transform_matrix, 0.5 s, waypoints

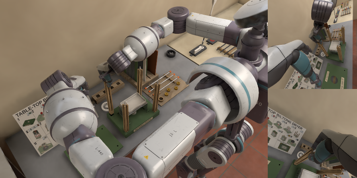R 557 314 313, -1 -2 -100, 100 -10 -1, 8, tips 21 37 153, 24 74 155, 9 56 79. L 458 519 427, 0 0 -100, -71 71 0, 119, tips 22 14 152, 30 -130 154, 6 -130 154. Base. Camera -192 769 1241, 50 -43 -75, -66 -75 0
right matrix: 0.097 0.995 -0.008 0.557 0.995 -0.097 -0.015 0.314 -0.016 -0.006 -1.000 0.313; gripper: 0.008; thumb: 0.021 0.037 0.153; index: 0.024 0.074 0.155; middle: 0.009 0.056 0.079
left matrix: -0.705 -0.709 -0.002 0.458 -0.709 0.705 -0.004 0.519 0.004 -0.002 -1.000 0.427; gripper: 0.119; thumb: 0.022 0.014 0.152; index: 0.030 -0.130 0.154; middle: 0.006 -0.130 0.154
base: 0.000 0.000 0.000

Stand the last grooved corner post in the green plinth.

right matrix: 0.097 0.995 -0.008 0.559 0.995 -0.097 -0.015 0.312 -0.016 -0.007 -1.000 0.300; gripper: 0.000; thumb: 0.024 0.058 0.147; index: 0.027 0.055 0.148; middle: 0.009 0.056 0.078
